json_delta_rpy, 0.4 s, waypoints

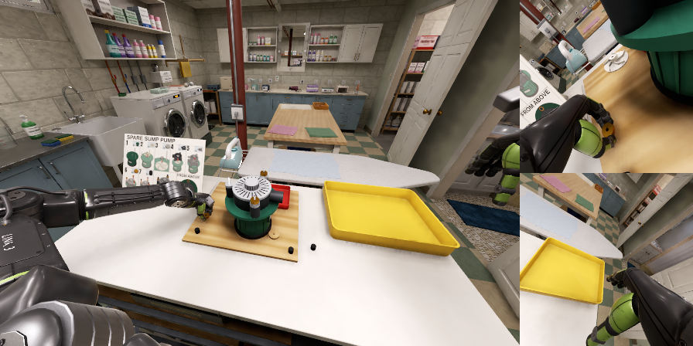R 578 -238 1209, -1 0 -100, 100 -4 -1, 96, tips 15 -12 123, 21 106 124, 4 106 125, -13 107 122, -28 104 102. L 444 474 886, -1 0 -100, -96 -27 1, 16, tips 14 -30 124, 23 -61 125, 6 -61 125, -10 -43 56, -22 -42 51. Base. Camera 102 43 1423, 74 39 -55, 47 -88 0

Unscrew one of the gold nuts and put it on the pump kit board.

{"right": {"position": {"x": -0.1, "y": -0.1, "z": 0.1}}, "left": {"position": {"x": -1.0, "y": -0.5, "z": -0.4}, "rotation": {"roll": -0.1, "pitch": 0.2, "yaw": 0.2}, "grip": 0.03, "thumb": {"thumb_x": -0.2, "thumb_y": -1.2, "thumb_z": 0.0}, "index": {"index_x": 0.0, "index_y": -0.3, "index_z": 1.0}, "middle": {"middle_x": 0.0, "middle_y": 0.9, "middle_z": 0.0}, "ring": {"ring_x": -0.1, "ring_y": -0.3, "ring_z": -0.3}, "little": {"little_x": 0.7, "little_y": 0.9, "little_z": 0.8}}, "base": {"forward": -0.1, "left": -0.1, "turn_left": 0.0}}
